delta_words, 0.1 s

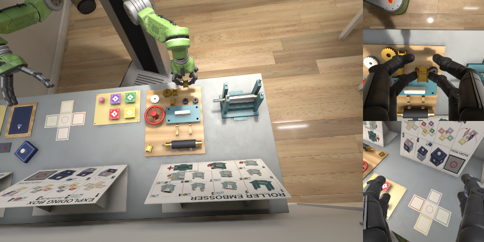R -655 652 371, 36 62 -70, -87 -5 -49, 126, tips 18 -74 147, 18 74 147, -18 74 147, -18 -74 147. L -76 812 485, 1 100 -1, 100 -1 3, 30, tips 19 23 147, 18 -23 146, -18 -17 146, -18 16 146. Base. Camera 918, -11 94 34, 99 12 0

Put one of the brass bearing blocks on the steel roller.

R right 0 L right 30 up 55 near 19 tipnear 3 tipright 2 open 1t500500500i500500500m500517493r500483493 B500500500
